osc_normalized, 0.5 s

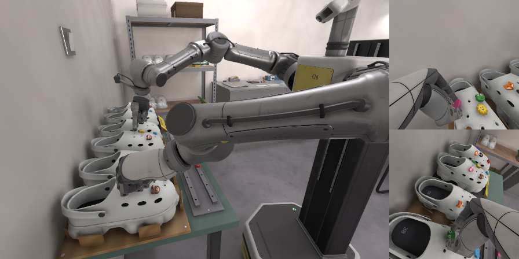R 810 -19 130, 13 45 -88, 11 -89 -44, 9, tips 16 32 134, 17 66 135, 7 49 68, -11 47 60. L 720 360 131, 34 -32 -88, -93 -25 -26, 7, tips 16 -34 134, 17 -67 136, 7 -47 72, -11 -45 64. Camera 586 733 430, -3 -92 -39, -100 3 -1

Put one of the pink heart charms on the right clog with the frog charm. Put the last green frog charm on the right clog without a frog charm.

[0.005, 0.014, -0.023, 0.000, 0.000, 0.000, 1.00, -0.008, 0.004, -0.002, 0.000, 0.000, 0.000, 0.000, 0.000, 0.000, 0.000, 0.000, 0.000, 0.007, -0.005, -0.016, 0.000, 0.000, 0.000, 1.00, 0.000, 0.000, 0.000, 0.000, 0.000, 0.000, 0.000, 0.000, 0.000, 0.000, 0.000, 0.000]
